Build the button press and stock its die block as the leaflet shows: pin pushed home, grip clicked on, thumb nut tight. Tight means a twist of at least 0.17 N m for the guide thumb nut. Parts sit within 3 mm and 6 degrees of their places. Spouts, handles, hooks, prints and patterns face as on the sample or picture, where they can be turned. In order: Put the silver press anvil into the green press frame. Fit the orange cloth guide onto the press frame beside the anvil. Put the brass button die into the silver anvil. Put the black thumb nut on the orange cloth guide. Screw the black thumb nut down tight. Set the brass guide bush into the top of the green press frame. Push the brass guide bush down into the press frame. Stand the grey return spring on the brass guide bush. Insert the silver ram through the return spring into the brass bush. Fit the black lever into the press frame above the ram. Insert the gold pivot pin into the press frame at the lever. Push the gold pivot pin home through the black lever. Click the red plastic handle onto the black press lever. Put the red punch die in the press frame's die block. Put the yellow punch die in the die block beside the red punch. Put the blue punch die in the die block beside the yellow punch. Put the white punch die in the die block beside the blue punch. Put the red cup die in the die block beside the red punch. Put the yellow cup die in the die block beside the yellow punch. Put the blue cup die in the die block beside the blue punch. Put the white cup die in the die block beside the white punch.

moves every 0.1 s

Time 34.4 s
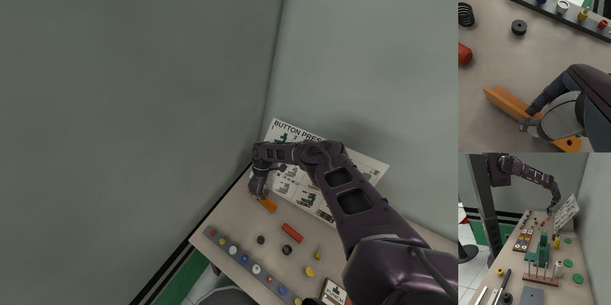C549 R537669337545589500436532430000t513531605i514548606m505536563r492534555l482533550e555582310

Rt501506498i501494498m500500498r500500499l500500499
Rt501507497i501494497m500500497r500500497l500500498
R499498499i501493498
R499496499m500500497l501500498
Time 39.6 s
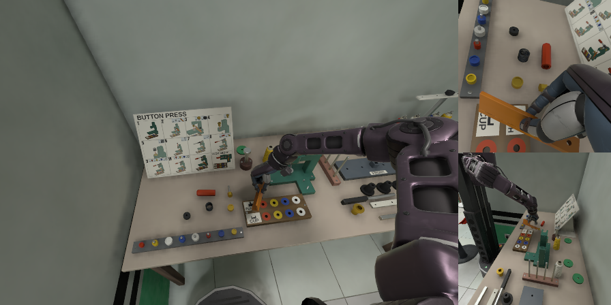C548 R529644330509592462409523534000t513532604i514546605m506537556r492535550l482534545e585561302

hold
hold
hold
hold
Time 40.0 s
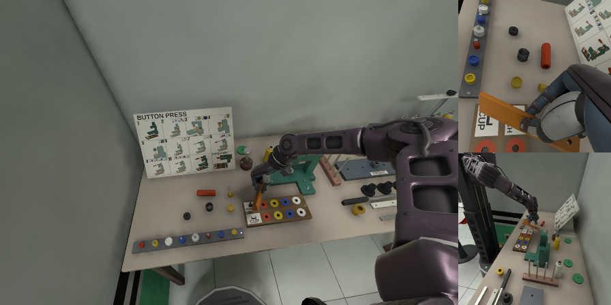C549 R529644330509592462409523534000t513532604i514546605m506537556r492535550l482534545e585561302

R501498499500502500500
R504497500500505500500e508502494
R507496500501509501500e514503489
R510495500501513501500
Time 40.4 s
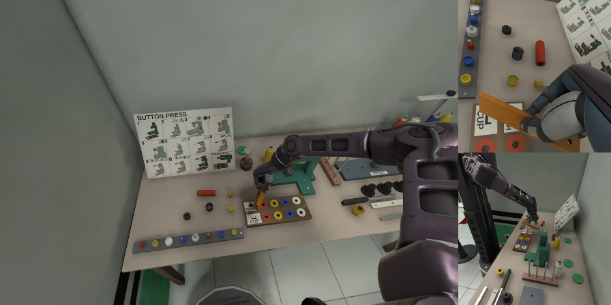C549 R531644330505592462412522542000t513532604i514546605m506537556r492535550l482534545e587562300

R514494500501517501500
R515493501501519501500e521498482
R516493501501520501500e521499481
R516492501501520501500e521500479
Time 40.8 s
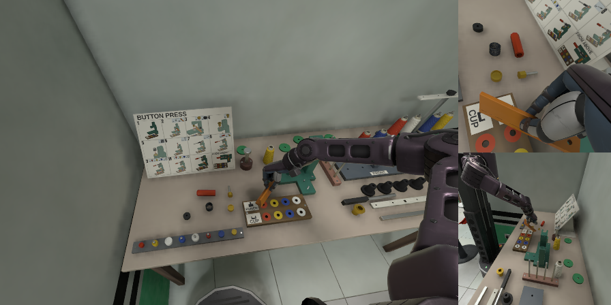C549 R537641331493593463426520564000t513532604i514546605m506537556r492535550l482534545e595560294

R517492501502520501500
R516494500502519501500
R515495500502519501500e515500481
R515496500501520501500e515502480
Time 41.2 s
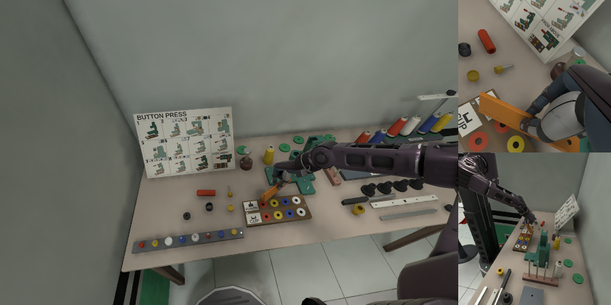C549 R544639332483594469446517582000t513532604i514546605m506537556r492535550l482534545e602559286

R515498498501521500500e514502480
R515498498502521500500e513503480
R514498498502520500500
R514498499502520500500
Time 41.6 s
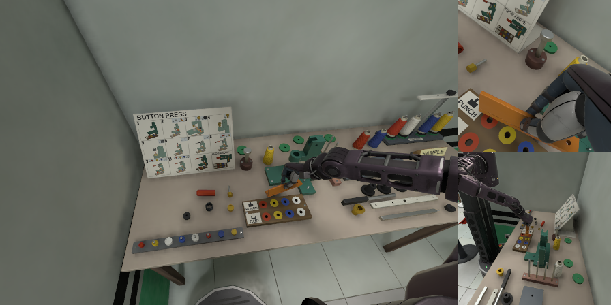C549 R550638332475594477471515595000t513532604i514546605m506537556r492535550l482534545e607560278

R514499498502520499500
R514499498502520499500
R514499498502520500500
R514498498502521500500
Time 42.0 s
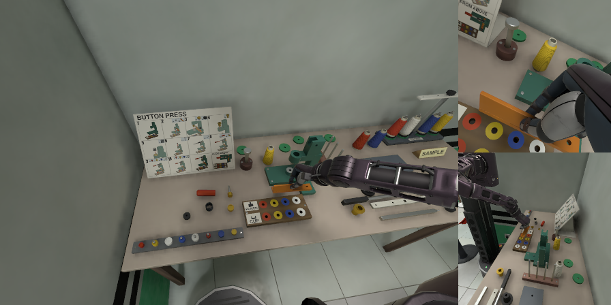C549 R556638332470595488499512599000t513532604i514546605m506537556r492535550l482534545e610562272

R514498498502521500500
R514499498502520500500
R514499499502520500500
R513499499502520500500
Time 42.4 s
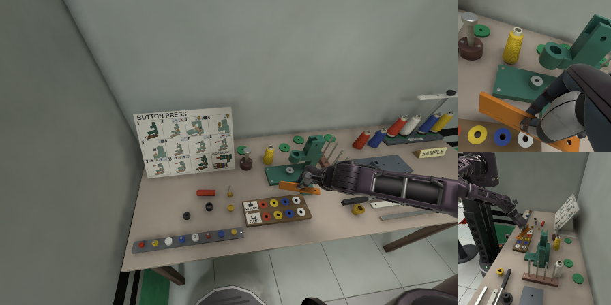C549 R562638332468595499527510596000t513532604i514546605m506537556r492535550l482534545e612562268

R513499498502520500500
R513499498502520499500
R513500499502521499500
R512501500502520499500
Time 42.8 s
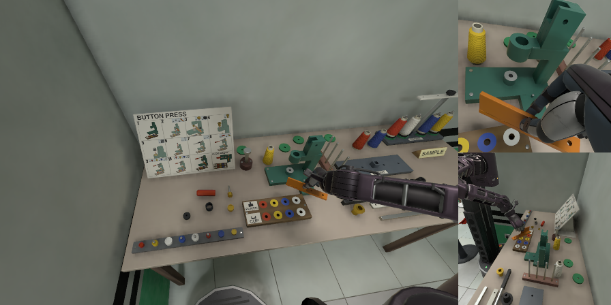C549 R567638332470595511553507584000t513532604i514546605m506537556r492535550l482534545e613563267

R512504501501520499500
R512506502501520499500
R511508503501520499500
R510510504501520498500e493504515
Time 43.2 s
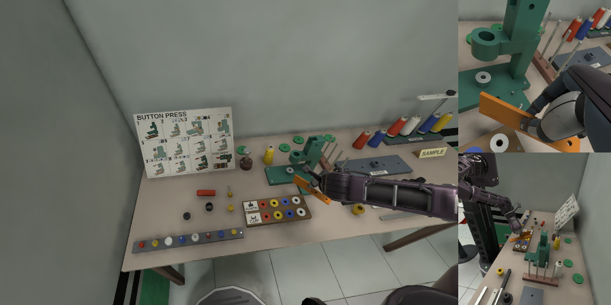C549 R573641333476595520574505567000t513532604i514546605m506537556r492535550l482534545e611565270

R510511505501520498500
R510510505501520498500
R510511504501520498500
R510511504501520498500
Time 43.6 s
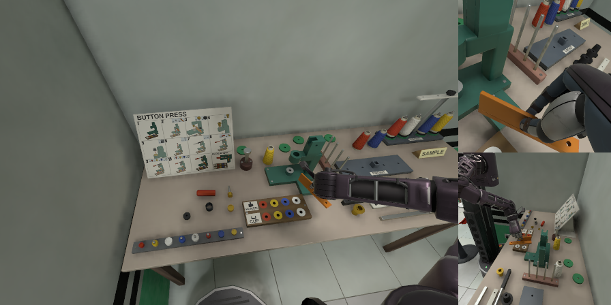C549 R578646335485595527590502543000t513532604i514546605m506537556r492535550l482534545e607568276

R510511505501520498500e489505517
R509511507500519498500
R506510512500516498500
R503511516500512499500
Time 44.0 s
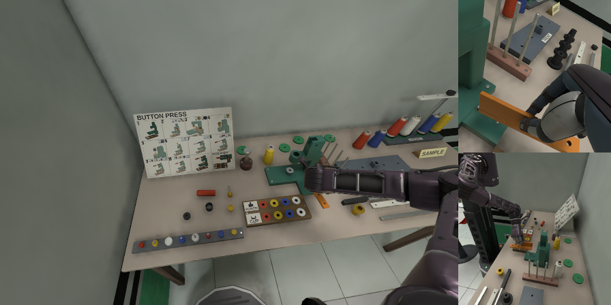C549 R581651339494595530598500520000t513532604i514546605m506537556r492535550l482534545e602571283

R501511519501508499500
R499509520
R498506517
R498504512500500500500
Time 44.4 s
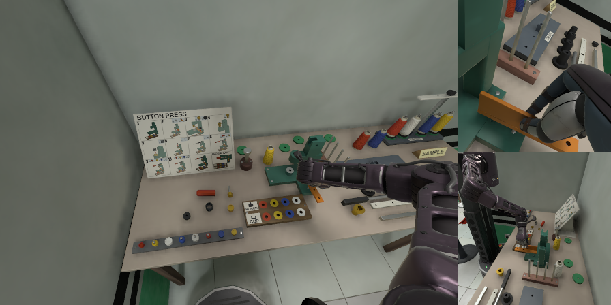C549 R581654347496595531599500515000t513532604i514546605m506537556r492535550l482534545e597574289

hold
R499500501
R499499499
hold
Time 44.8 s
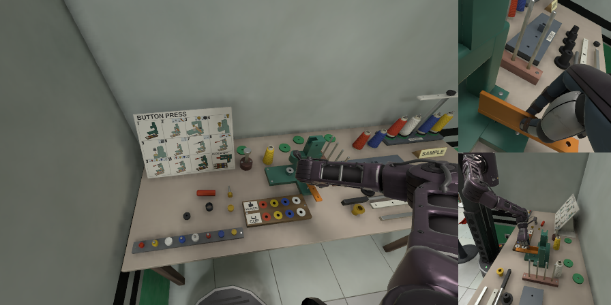C549 R581655348496595531599500515000t513532604i514546605m506537556r492535550l482534545e596575290

hold
R499500502501501500500
R498501505502501499500
R497502510502501499500
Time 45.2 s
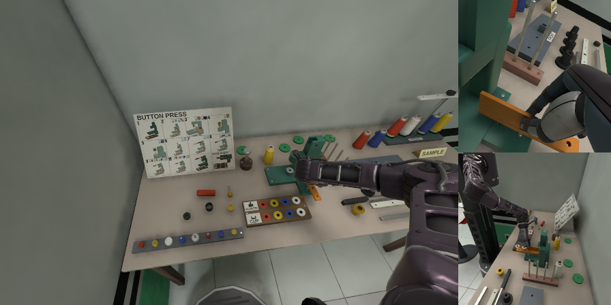C549 R581655350497595532599499514000t513532604i514546605m506537556r492535550l482534545e595576290

R496502514502501499500
R496503519502501499500
R496503522502501499500e484504513
R497503523
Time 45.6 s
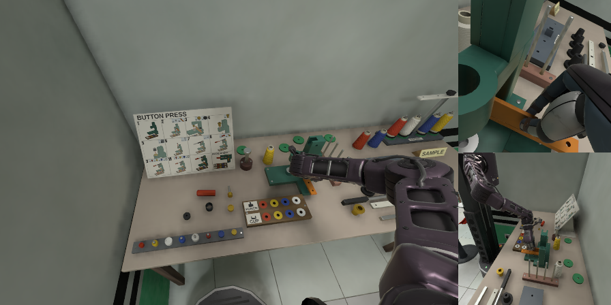C549 R580657358498594534599498512000t513532604i514546605m506537556r492535550l482534545e590578294

R497502520
R497501514
R498499509
R499499504
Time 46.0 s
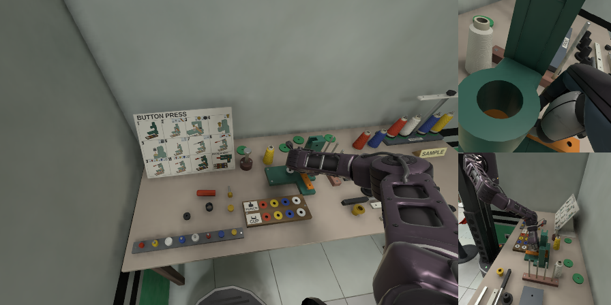C549 R579658364498594534599498512000t513532604i514546605m506537556r492535550l482534545e585579297

hold
hold
hold
hold
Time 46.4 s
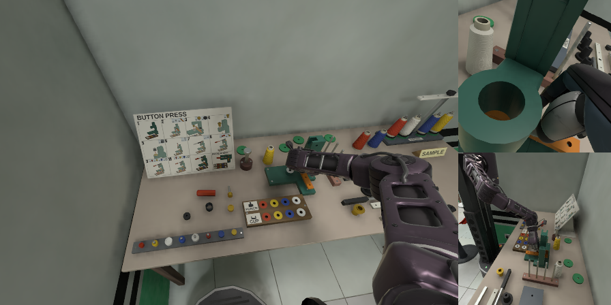C549 R579658364498594534599498512000t513532604i514546605m506537556r492535550l482534545e584580298

R499499499500500499500
R499500499
R499500499499500499500
R499501499
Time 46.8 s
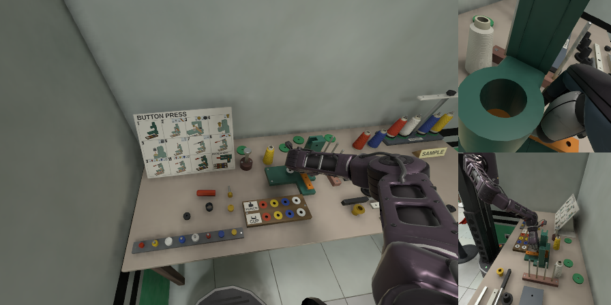C549 R579659364499594534599497512000t513532604i514546605m506537556r492535550l482534545e584580298

R499503499
R499505499
R499505499
R499505499
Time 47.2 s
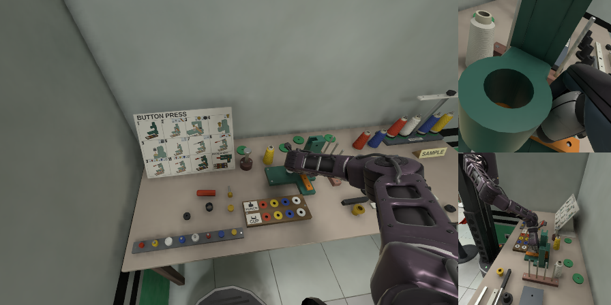C549 R579661364499594533599497512000t513532604i514546605m506537556r492535550l482534545e583581298

R500505499
R500504499
R499504498
R499504498
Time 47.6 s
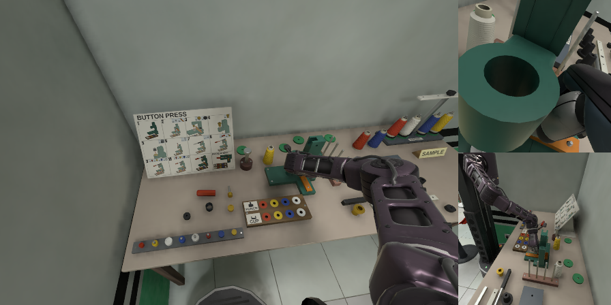C549 R579663364499594533599497512000t513532604i514546605m506537556r492535550l482534545e582583298

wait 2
Rt500505499
R499500499t500502499i501497499
Rt500499500i500501500
Rt500497500i500502500
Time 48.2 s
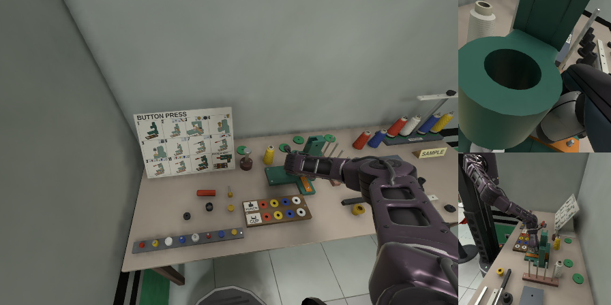C549 R579664364499594534599497512000t513531604i514547606m506537556r492535550l482534545e581583298

Rt500495500i499504500
Rt500488500i499512500m500500502r500500502l500500501
Rt500484500i499517500r500499504l500500502
Rl500500503
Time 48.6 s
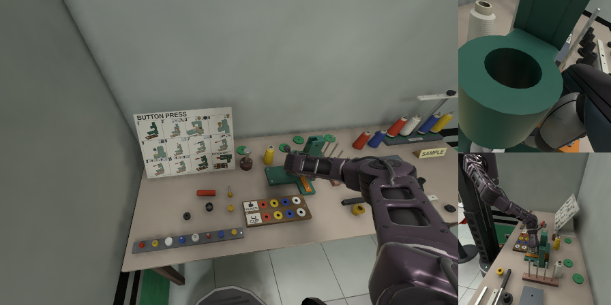C549 R579664364499594533599497512017t513519605i513560606m506537557r492534552l482534546e581583298

Rm500500502r500499503
Rm500500505l500500502
Rr500500502
Rl500500501
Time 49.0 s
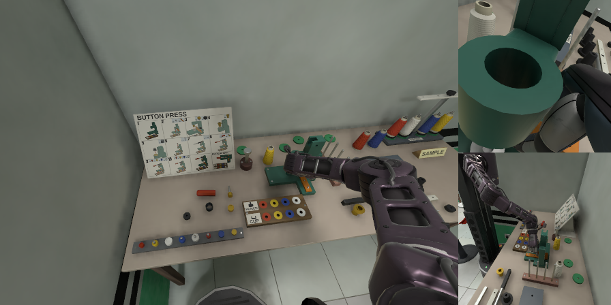C549 R579664364499594533599497512025t513514604i513565605m506537562r492534555l482534549e581583298

Rl500499502
R500498497
R500497494
R501495489
R501493483
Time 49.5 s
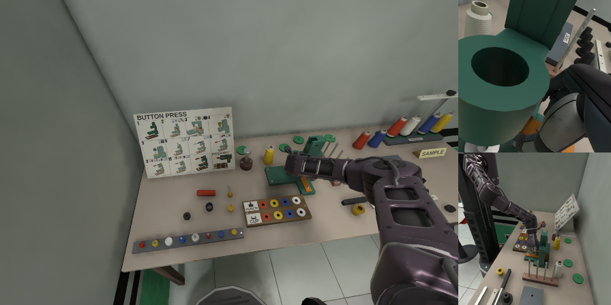C549 R580663362499594534599497512025t513514604i513565605m506537562r492534555l482533550e584583297

R503488476e520487490
R503482470
R503479468500498500500
R502479471501495500500
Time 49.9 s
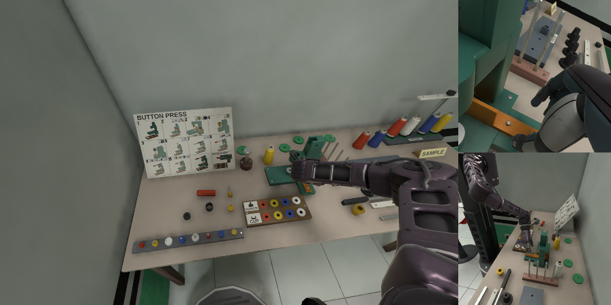C549 R581657351499594534599497513025t513514604i513565605m506537562r492534555l482533550e593577292

R500482478501491501500
R499488487502487501500
R497494495502484501500
R496498500503482502500
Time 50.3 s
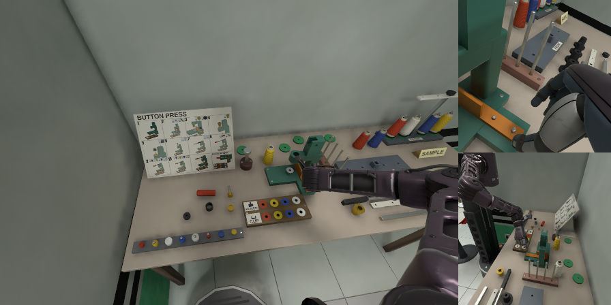C549 R581652345492593535596497529025t513514604i513565605m506537562r492534555l482533550e601573285

R496501502503480502500
R496501503503480502500
R495500503503480502500e508495490
R494500503504480502500e507495491
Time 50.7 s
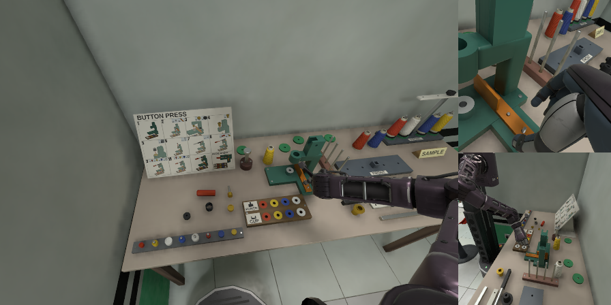C549 R579652346479591535584498554025t513514604i513565605m506537562r492534555l482533550e604571280

R491499502503480502500e507494491
R487498501502481503500
R482496499502480503500
R478495498502480504500
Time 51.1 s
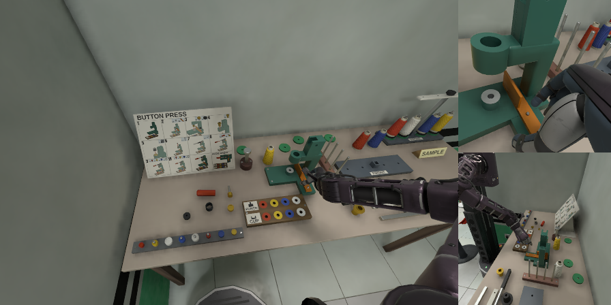C549 R574651347467589531566498575025t513514604i513565605m506537562r492534555l482533550e607570277

R474494497501480504500
R473494497501481504500
R472494497501481504500
R472494497501480504500
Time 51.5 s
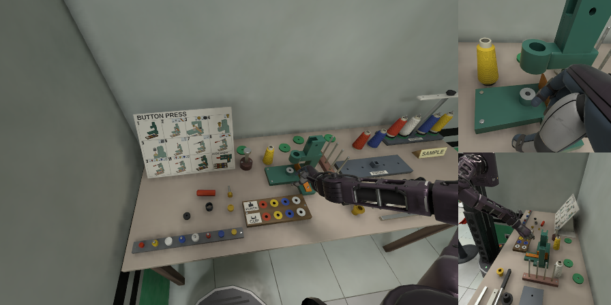C549 R563649345455587521543500590025t513514604i513565605m506537562r492534555l482533550e607569276

R472493497500480504500
R473493497500480504500
R473494497501481504500
R472494497501481504500
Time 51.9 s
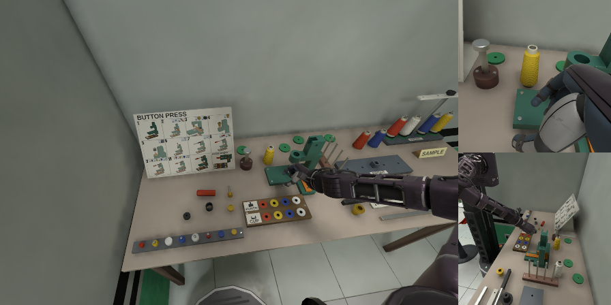C549 R552647344446584508516501599025t513514604i513565605m506537562r492534555l482533550e606569278

R471494496501480504500
R472493497500480504500
R472494497500480504500
R472494497500481504500
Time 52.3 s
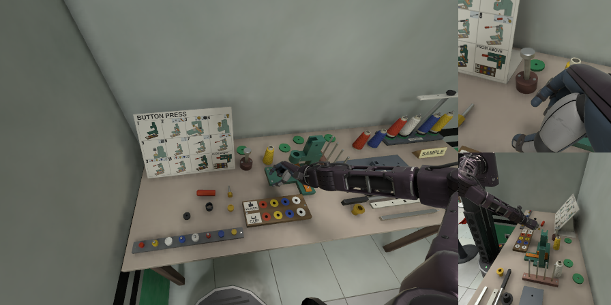C549 R540644342441581492488501599025t513514604i513565605m506537562r492534555l482533550e603567283

R472497497500480504500
R473500497500480504500
R473506497499480503500e482511518
R473510497498480503500e479515518
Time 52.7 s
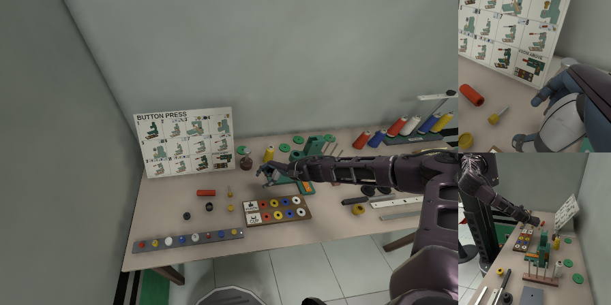C549 R529644340442577476461500592025t513514604i513565605m506537562r492534555l482533550e596569291

R474513497498481503500e476516519
R474514498498481503500
R475515498498481503500
R475516497498480502500
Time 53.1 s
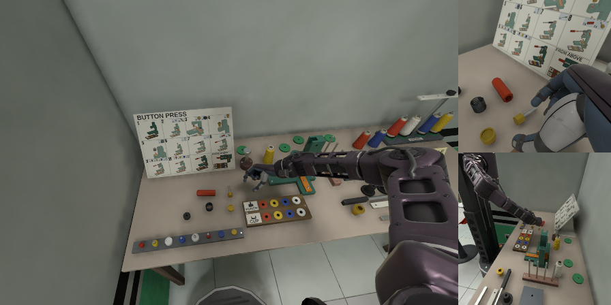C549 R520650339448574458438500578025t513514604i513565605m506537562r492534555l482533550e585575299

R475518495498482502500
R477519494498485502500
R481520492499489502500
R485520491499493501500
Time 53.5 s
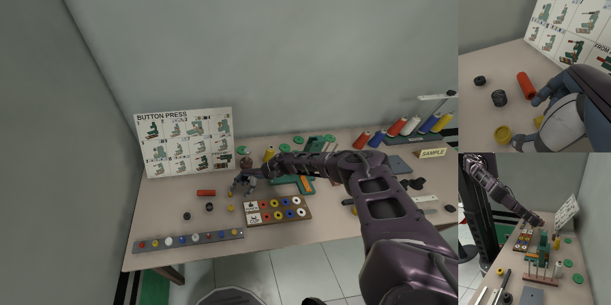C549 R511658336456571445422500563025t513514604i513565605m506537562r492534555l482533550e572584303

R490518492
R493514494500499500500
R497508496
R498503497
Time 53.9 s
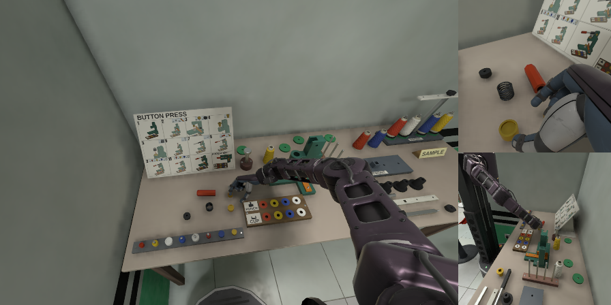C549 R508664334458571443420500560025t513514604i513565605m506537562r492534555l482533550e567589303

hold
hold
R498502497
R496505495
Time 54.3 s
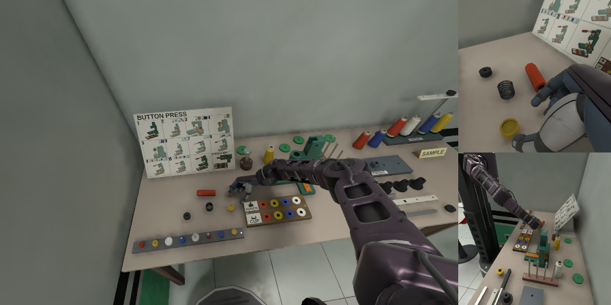C549 R508665333458571443420500560025t513514604i513565605m506537562r492534555l482533550e567589303

R493509492
R492512489
R491513488
R491512488
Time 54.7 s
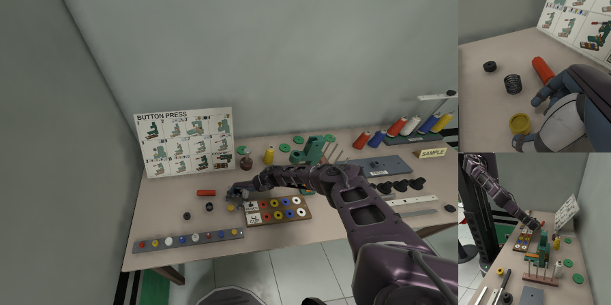C549 R505670329457571443420500560025t513514604i513565605m506537562r492534555l482533550e566592302

R493509491
R495506494
hold
R499501498
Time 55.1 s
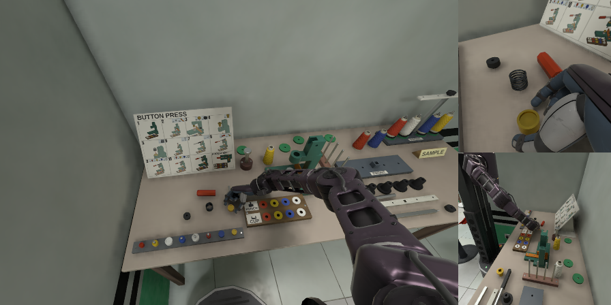C549 R504672327457571443420500560025t513514604i513565605m506537562r492534555l482533550e565594301

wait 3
Rt500505500i500495500
hold
Rt500505500i500495500
Rt500504500i500495500
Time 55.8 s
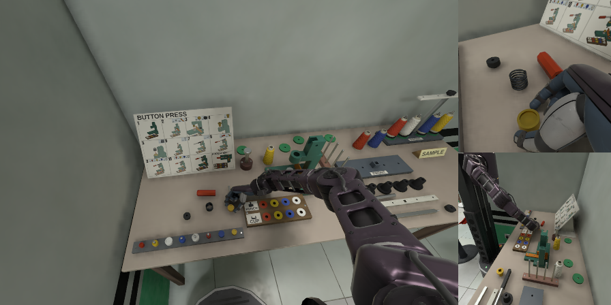C549 R504672327457571443420500560018t513518604i513560605m506537562r492534555l482533550e565594301

Rt500504500i500495500
Rt500504500i500495500
Rt500504500i500494500
Rt500501499i500497499
Rt500506499i501493498m500500499r500500499l500500499
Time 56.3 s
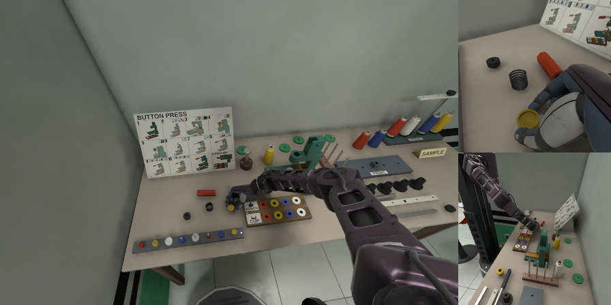C549 R504672327457571443420500560013t513521605i512556606m506537562r492534555l482533550e565594301

Rt501511497i502490496m500500497r500500497l501500498
R499498499i502491497
R499496499t501512497i502490497m500500497l501501498
R500493500500501500500i501490498m500500497r500500498l501500498
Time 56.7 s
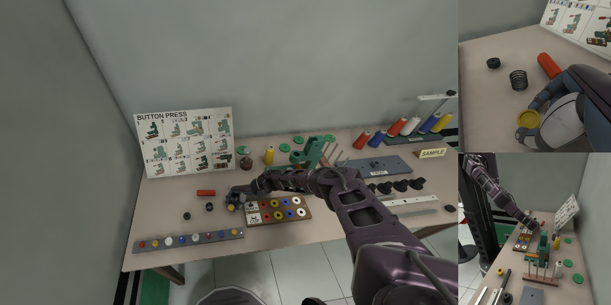C549 R504671327457571444420500560012t513522604i513555605m506537559r492534553l483533548e566594301

R502490500500503500500t501511498r500500498
R504489500500506500500t501510498m500500497r500500498l500500498
R508488501500509500500
R511490501500513500500m500500497r499500498l500500498
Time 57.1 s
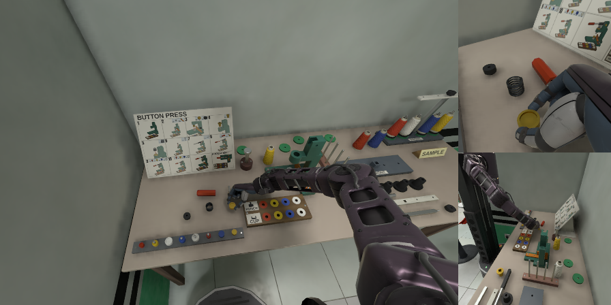C549 R505667328453571447425500566012t513522604i513555605m506537556r492534551l483533546e572590301

R514492502500517500500
R516495502500519500500m500500498r500500498l500500498
R516496502500520500500
R516496502500520500500
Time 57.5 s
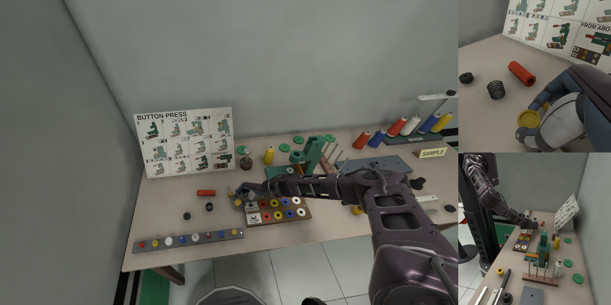C549 R511665330441571460444500583012t513522604i513555605m506537554r492533549l482533544e583589295

R516495502500520500500m500501499r500501499l500501499
R516495503501520500500
R516496503501520500500
R516496503500520500500
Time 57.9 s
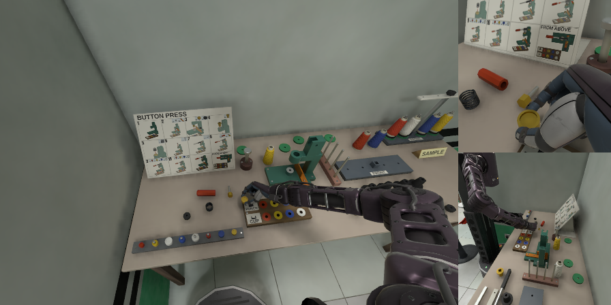C549 R518663332433571479470500595012t513522604i513555605m506538553r492534548l482534543e592591285

R517496503500520500500r499501499l500501500
R517496504500520500500
R518496504500520500500
R518496505500520501500
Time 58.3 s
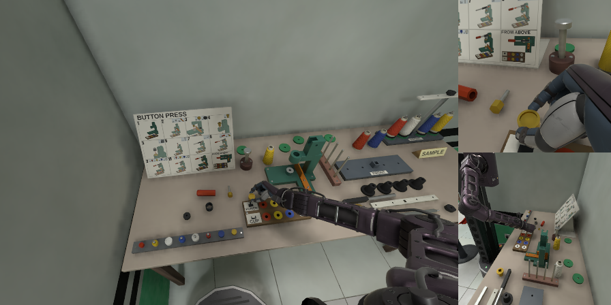C549 R525662334430571498497500600012t513522604i513555605m506538553r491535547l482535543e597597272

R518496505501520500500
R518496506501520500500
R518496506501520500500
R518496506500520500500e498511481
